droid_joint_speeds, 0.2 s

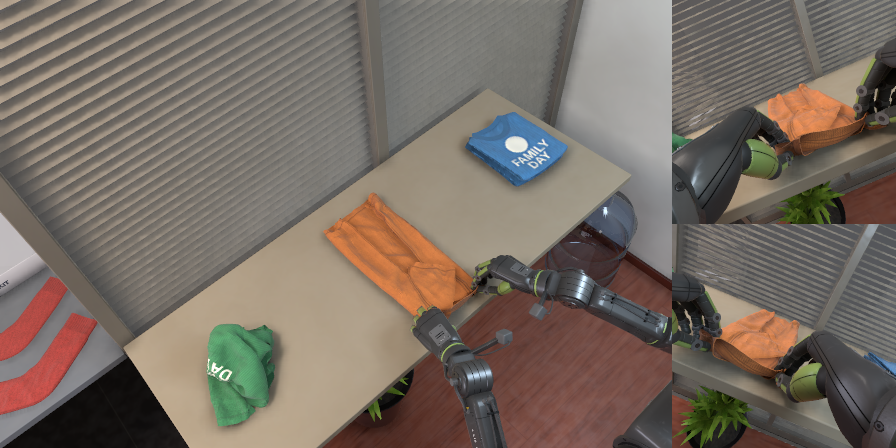R joints 10 12 -25 112 0 -49 36, 523 -61 27, 43 35 -83, 89 0 46, 0, tips 16 46 121, 22 57 126, 4 56 125, -12 50 122, -27 52 109. L joints 11 13 -25 110 1 -48 35, 533 72 23, 43 -33 -84, -89 0 -46, 1, tips 16 -42 123, 20 -58 125, 4 -59 125, -12 -54 121, -28 -55 109. Torso joints 479. Base. Camera 68 560 1290, 52 -31 -79, -63 -77 -12

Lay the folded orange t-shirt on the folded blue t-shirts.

[-0.43, -0.04, 0.03, 0.15, -0.50, 0.69, 0.03, 1.00, 0.000, 0.000, 0.000, 0.000, 0.000, 0.000, 0.000, 0.000, 0.000, 0.000, 0.000, 0.000, 0.000, 0.000, 0.000, -0.38, -0.06, 0.05, 0.07, -0.48, 0.72, 0.02, 1.00, 0.000, 0.000, 0.000, -0.001, 0.005, 0.000, 0.000, 0.000, 0.000, 0.000, 0.000, 0.000, 0.000, 0.000, 0.000, 0.000, 0.000, 0.000, 0.00]
